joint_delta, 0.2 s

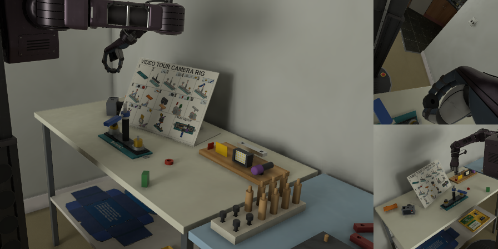R joints 86 29 -96 108 115 -61 -59, 363 27 303, 1 1 -100, -61 79 0, 21, tips 14 23 104, 20 56 106, 5 56 105, -9 36 47, -18 35 43. Torso joints 764. Base. Camera -435 -1240 636, 64 69 -34, 74 -67 3

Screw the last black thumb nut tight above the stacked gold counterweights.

R500500500501500500501485t502514496i499491498m500494498r500500500l501499501 B520453542
